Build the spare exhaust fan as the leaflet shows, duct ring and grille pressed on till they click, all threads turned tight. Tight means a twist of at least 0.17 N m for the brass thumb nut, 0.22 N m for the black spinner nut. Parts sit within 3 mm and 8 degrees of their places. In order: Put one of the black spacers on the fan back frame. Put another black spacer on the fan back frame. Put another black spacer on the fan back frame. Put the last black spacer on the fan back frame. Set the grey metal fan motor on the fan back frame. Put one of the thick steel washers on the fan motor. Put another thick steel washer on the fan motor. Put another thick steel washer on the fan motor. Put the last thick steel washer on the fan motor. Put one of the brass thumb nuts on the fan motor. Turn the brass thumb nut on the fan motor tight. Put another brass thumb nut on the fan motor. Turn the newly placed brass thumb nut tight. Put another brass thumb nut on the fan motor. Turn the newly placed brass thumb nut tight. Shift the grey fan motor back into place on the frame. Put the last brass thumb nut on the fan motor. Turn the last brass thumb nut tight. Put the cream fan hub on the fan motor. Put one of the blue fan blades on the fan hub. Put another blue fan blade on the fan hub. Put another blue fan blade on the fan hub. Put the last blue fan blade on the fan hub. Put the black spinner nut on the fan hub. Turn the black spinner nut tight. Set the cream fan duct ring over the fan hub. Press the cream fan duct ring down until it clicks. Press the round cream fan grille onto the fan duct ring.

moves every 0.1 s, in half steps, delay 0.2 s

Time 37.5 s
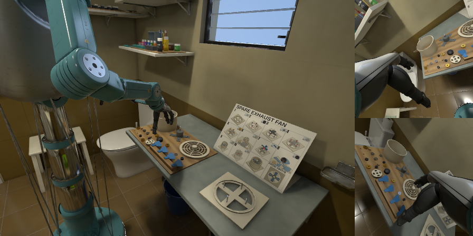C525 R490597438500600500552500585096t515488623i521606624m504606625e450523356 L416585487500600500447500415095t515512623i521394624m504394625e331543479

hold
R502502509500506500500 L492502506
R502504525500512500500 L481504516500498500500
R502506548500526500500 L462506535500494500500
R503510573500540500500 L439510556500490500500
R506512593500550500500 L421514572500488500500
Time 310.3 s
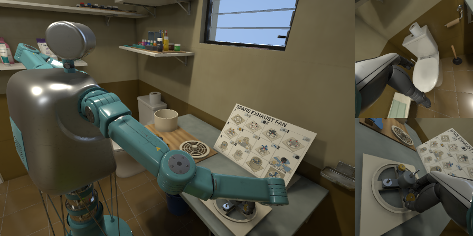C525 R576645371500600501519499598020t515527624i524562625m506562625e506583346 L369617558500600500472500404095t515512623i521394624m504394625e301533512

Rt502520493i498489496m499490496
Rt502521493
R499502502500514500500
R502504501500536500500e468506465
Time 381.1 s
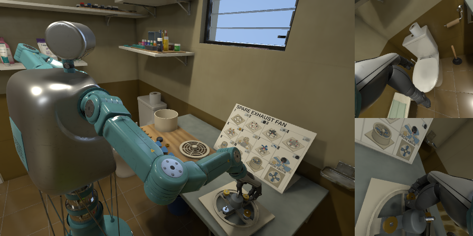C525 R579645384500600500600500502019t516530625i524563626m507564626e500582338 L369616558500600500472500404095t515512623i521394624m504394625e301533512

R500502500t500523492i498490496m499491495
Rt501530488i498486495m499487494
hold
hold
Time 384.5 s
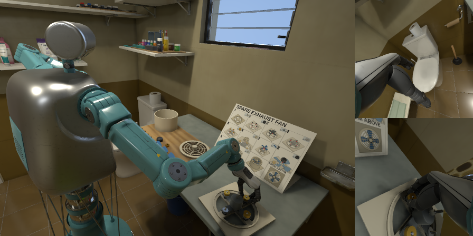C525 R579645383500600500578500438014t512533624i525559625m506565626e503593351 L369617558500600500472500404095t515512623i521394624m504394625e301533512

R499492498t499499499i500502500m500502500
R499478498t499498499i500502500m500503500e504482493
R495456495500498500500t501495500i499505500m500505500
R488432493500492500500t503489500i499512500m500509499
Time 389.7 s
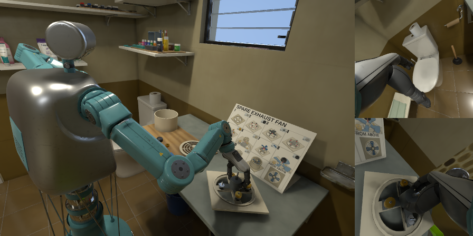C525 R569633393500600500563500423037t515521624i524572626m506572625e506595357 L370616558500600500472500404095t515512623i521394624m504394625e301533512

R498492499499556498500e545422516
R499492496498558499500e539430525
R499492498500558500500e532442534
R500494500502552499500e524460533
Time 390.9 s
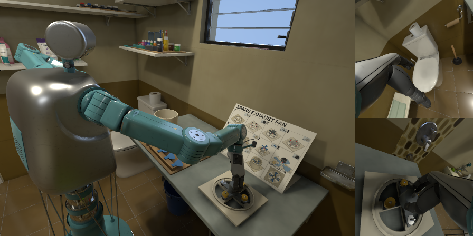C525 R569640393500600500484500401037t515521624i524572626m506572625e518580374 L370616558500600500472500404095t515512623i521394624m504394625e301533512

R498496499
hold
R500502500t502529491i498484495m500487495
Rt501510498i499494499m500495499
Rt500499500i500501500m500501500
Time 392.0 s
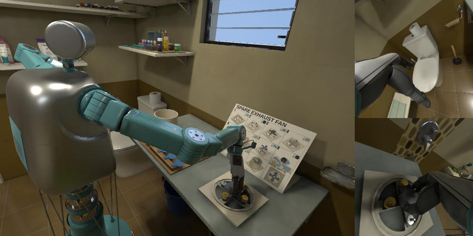C525 R569641393500600500484500401042t514517624i524575626m506574625e518580374 L369617558500600500472500404095t515512623i521394624m504394625e301533512

Ri500504500m501504500
hold
Rt500501500
hold
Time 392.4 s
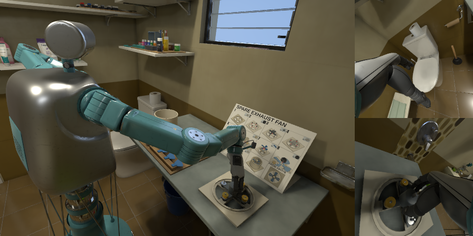C525 R569641393500600500484500401058t515510624i524583626m507584625e518580374 L369616558500600500472500404095t515512623i521394624m504394625e301533512

hold
R500496500
R500482500
R500464500e505480491
R499438502e510456486
R497422505500496500500t500503500i500498500m500497500e511434480
R479430523500472500500t500508500i500492500m500492500e506440470
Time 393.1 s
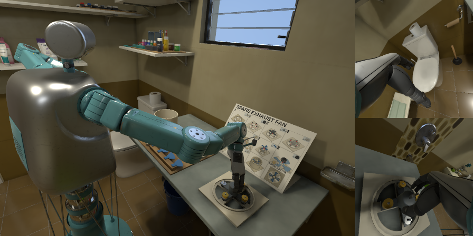C525 R569636393500600500484500401058t515510624i524583626m507584625e518579373 L369616558500600500472500404095t515512623i521394624m504394625e301533512

R458452547500444500500t500512500i500488500m500488500e499460467
R446474564499426502500t500511500i500488500m500488500e496476470
R440486571499416502500t500503500i500498500m500499500
R436494576499412502500t500509499i499496499m500496499
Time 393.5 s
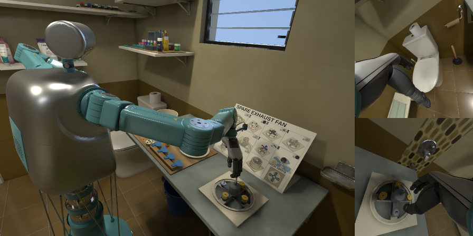C525 R564623400501600500511500401040t515519624i524574626m507574625e520567368 L369616558500600500472500404095t515512623i521394624m504394625e301533512

R436496576499412502500t500502500i500498500m500498500
R436498576501412502500t500503499i500495499m500497499
R438498577502412501500t501509498i499493499m500494499
R439500575502412501500t500499500i499500500m500500501
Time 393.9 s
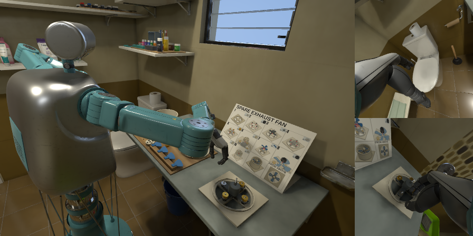C525 R550622416501600499568499427029t515526624i524569625m507569625e519566364 L369616558500600500472500404095t515512623i521394624m504394625e301533512

R437502574499412502500i500502501m500501501
R437504574499412502500
R436506576502412501500e501494504
R438508577502412501500e501496502
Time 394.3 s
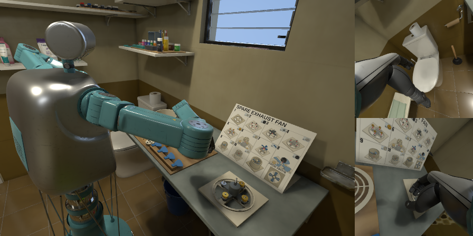C525 R537622431501600499599499483027t515526624i523568626m507568625e519566363 L369616558500600500472500404095t515512623i521394624m504394625e301533512

R439510575502412501500e500502506
R439516575501412502500
R438518577501412502500
R438524577501412502500
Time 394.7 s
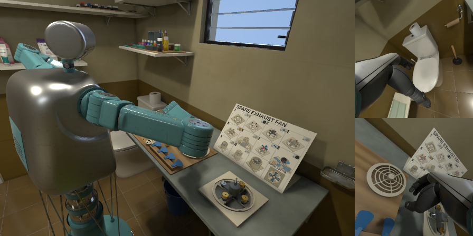C525 R523624447501600500589499546029t515525624i524568626m507569625e519566365 L369616558500600500472500404095t515512623i521394624m504394625e301533512

R438528577502412501500
R438532577502412501500e510508548
R439536575501412502500
R443538574501414502500
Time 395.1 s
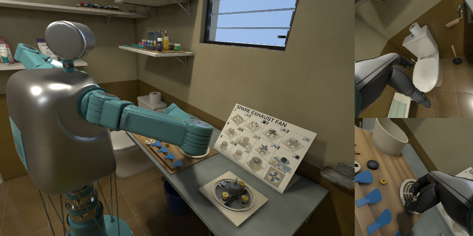C525 R510629463501600500543500590029t515525624i524568626m507569625e520569370 L369616558500600500472500404095t515512623i521394624m504394625e301533512

R446536570502422501500
R460528556502440501500
R474520536502462501500
R490510516500482500500
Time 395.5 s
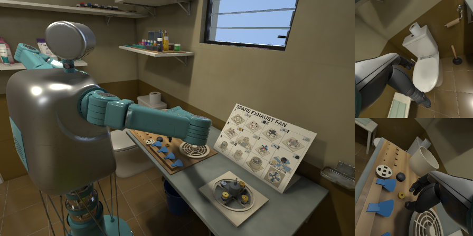C525 R497636477500600500486500599029t515525624i524568626m507569625e522571384 L369616558500600500472500404095t515512623i521394624m504394625e301533512

R497504505500494500500
hold
R500500500
hold
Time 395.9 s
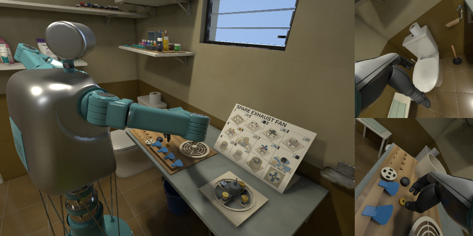C525 R495638481500600500473500596029t515525624i524568626m507569625e522572391 L369616558500600500472500404095t515512623i521394624m504394625e301533512

R501506498
R502520501
R502534501
R500542500
R501540498t500504501i500494500m500495500
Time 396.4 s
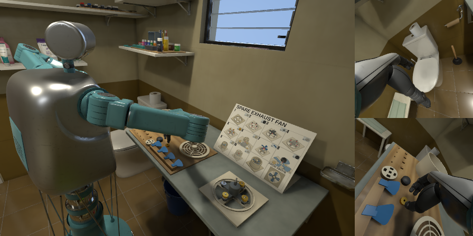C525 R495641481500600500473500596029t515525624i524568626m507569625e521572391 L369616558500600500472500404095t515512623i521394624m504394625e301533512

R501534498
R500524500t500505500i500493500m500495500e498504508
Rt500506500i500493500m500495500
Rt500502500i500498500m500495500
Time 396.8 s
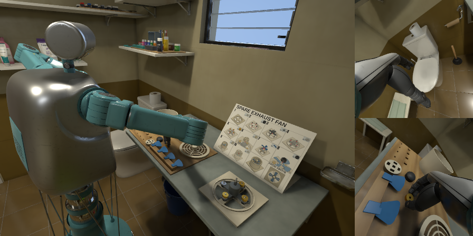C525 R495649481500600500473500596021t515528625i524564626m507565625e520576392 L369616558500600500472500404095t515512623i521394624m504394625e301533512

Rt500503499i500497499m500499499
Rt500508497i499495498m500498498
Rt501513496i499493497m500496497
Rt501515496i499492498m499494498
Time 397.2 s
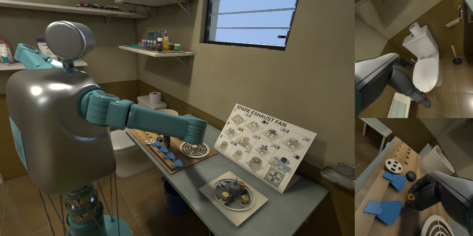C525 R495650481500600500473500596019t515528625i524561626m507563626e520576393 L369616558500600500472500404095t515512623i521394624m504394625e301533512

R500498500i499493498
R500488500
R500474500t502513496
R500454500
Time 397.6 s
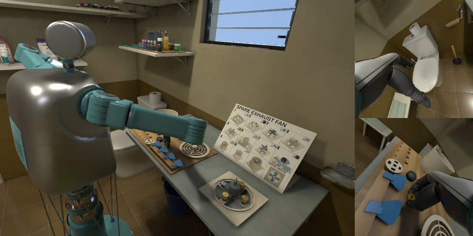C525 R495649480500600500473500596016t515530624i525560626m506563625e520576392 L369616558500600500472500404095t515512623i521394624m504394625e301533512

R499434502
R499414502
R500400500
R500400500
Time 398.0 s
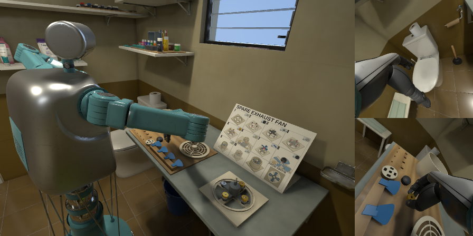C525 R495638481500600501474500596016t515530624i524560626m506563625e521572391 L369616558500600500472500404095t515512623i521394624m504394625e301533512

R500412500e505456495
R500438500
R500462500i498492497m500494497
R500482500
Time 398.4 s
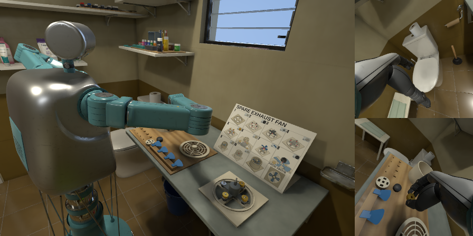C525 R495619481500600501474499596016t515530624i524560626m506563625e523563389 L369617558500600500472500404095t515512623i521394624m504394625e301533512

hold
hold
hold
hold
R499498502
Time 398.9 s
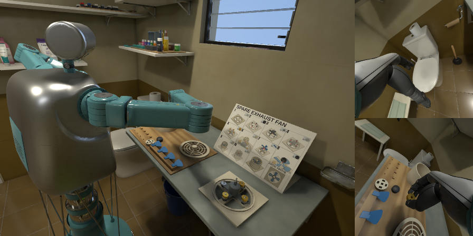C525 R495615481500600500473500596016t515530624i524560626m506562625e523561389 L369616558500600500472500404095t515512623i521394624m504394625e301533512

R503494505500498500500
R506488508e498508506
R509484513500498500500e498516506
R511482513e499514512
R515478514500498500500e499516512
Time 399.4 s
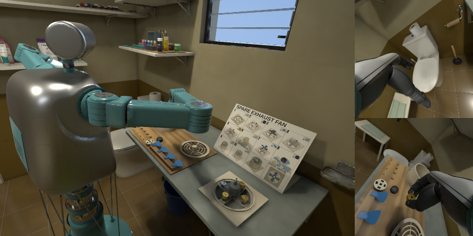C525 R496614482500600500473500596016t515530624i524560626m506562625e523561389 L369616558500600500472500404095t515512623i521394624m504394625e301533512

R521472516e497524512
R525466515e496524515
R532464513e495524517
R541464511500502500500e495526519
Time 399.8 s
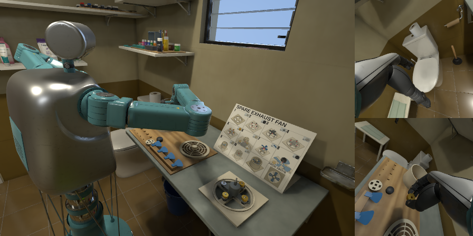C525 R500608485500600500471500596016t515530624i524560625m506562625e522565392 L369616558500600500472500404095t515512623i521394624m504394625e301533512

R550462507500506500500e494530515
R559462497500508500500e493532512
R566464486500510500500e492534508
R575470475501512498500e491534504
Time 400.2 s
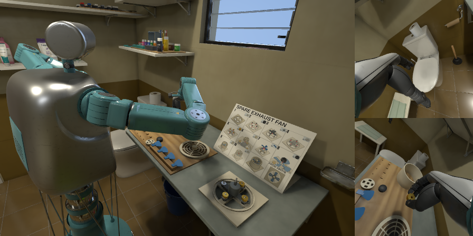C525 R509601487500600500474499597016t515530624i524560625m506562625e521571395 L369617558500600500472500404095t515512623i521394624m504394625e301533512

R585476463499516498500e490534497
R591484446498518499500e490536489
R593494430500520500500e489538478
R595506416500522500500e488538468
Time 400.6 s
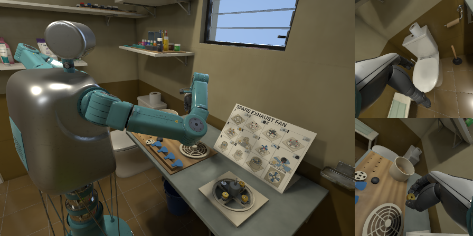C525 R525595481500600500483500599016t515530624i524560625m506562625e519578396 L369616558500600500472500404095t515512623i521394624m504394625e301533512

R592516404499524498500e488538461
R582524394499522498500e485540455
R571530389498522499500e482538452
R561532388498522499500e478536451
